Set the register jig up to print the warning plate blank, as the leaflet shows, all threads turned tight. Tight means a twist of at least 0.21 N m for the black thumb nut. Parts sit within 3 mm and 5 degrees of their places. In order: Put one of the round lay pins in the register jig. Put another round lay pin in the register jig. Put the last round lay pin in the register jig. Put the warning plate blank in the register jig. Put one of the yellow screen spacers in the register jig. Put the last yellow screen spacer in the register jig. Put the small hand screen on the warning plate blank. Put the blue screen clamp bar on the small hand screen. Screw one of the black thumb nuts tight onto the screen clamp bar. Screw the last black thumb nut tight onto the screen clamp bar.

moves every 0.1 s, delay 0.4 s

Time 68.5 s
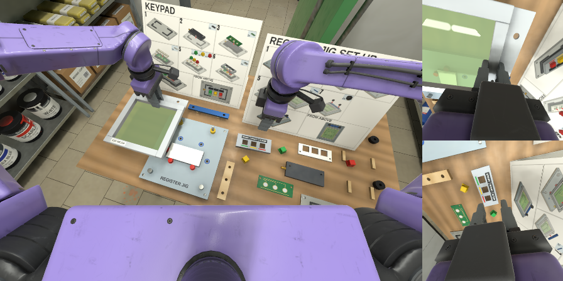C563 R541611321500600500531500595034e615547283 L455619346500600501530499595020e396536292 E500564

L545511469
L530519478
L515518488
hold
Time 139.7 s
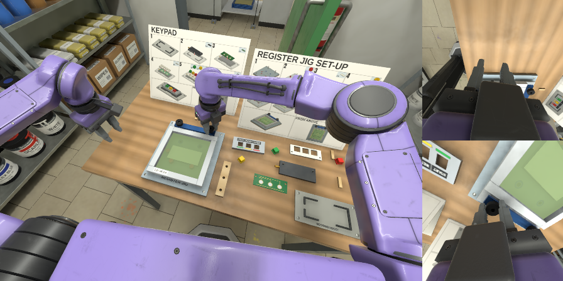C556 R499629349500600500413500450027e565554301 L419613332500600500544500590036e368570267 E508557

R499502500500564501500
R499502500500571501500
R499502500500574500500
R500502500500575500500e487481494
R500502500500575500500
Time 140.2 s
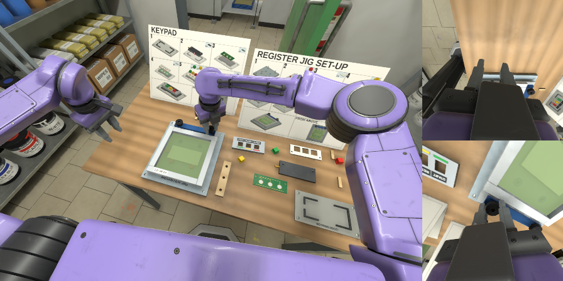C556 R499629349500600500406500465027e565554301 L419613332500600500544500590036e368570267 E508557

R500502500500575500500
R500502500501575500500
R500502500501575500500
R500502500500575500500e480483490
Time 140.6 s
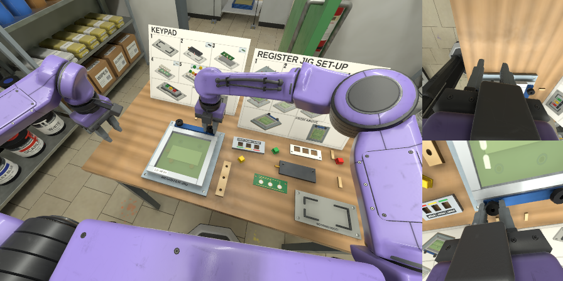C556 R499629349500600500408500540027e561547299 L419613332500600500544500590036e368570267 E508557

R500502500500575500500
R500502500500575500500
R500502499500575499500
R500501499500575499500e483491492
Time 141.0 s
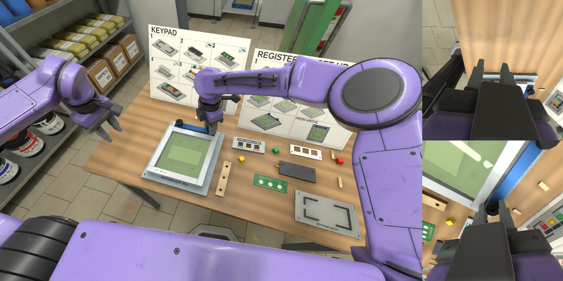C556 R499629349500600500465500594027e556541296 L419613332500600500544500590036e368570267 E508557

R500501499500575500500e491496497
R500501499500575500500e498500500
R500501499500575500500e498500500
R500501499500575500500e500501501
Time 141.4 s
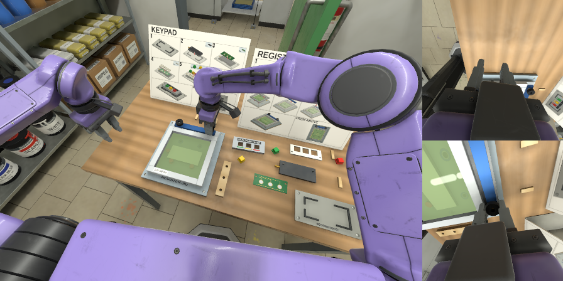C556 R499629349499600500542500591027e549536293 L419613332500600500544500590036e368570267 E508557

R500501499500575500500e498500500
R500501499500575500500e499501501
R500501499500571500500e499501501
R499501499500552500500
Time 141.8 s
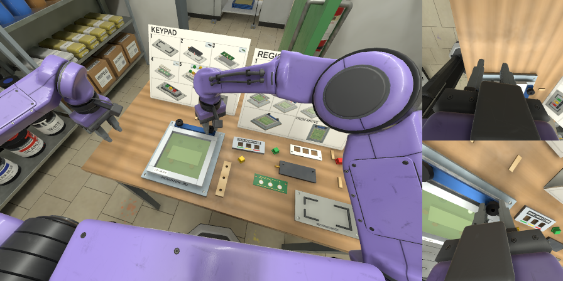C556 R499629349500600501595500533027e547535292 L419613332500600500544500590036e368570267 E508557

R499501499500530500500
hold
hold
hold
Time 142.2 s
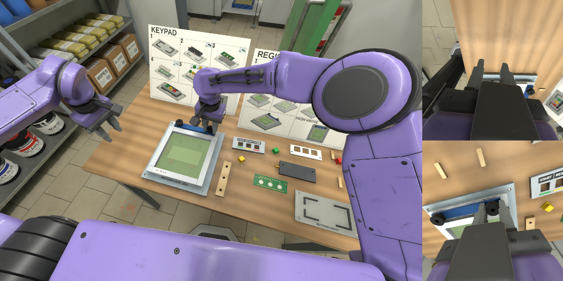C556 R500629349500600500589500455027e547535292 L419613332500600500544500590036e368570267 E508557

hold
R499501499500500500515
hold
hold
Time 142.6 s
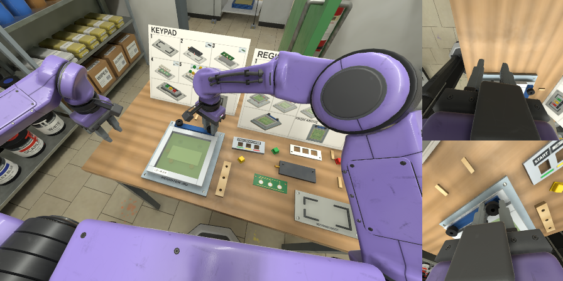C556 R499629349500600500574500433027e546535292 L419613332500600500544500590036e368570267 E508557

hold
R501500500500496500500
R501500500500478500500
R500500500499457500500e516509508
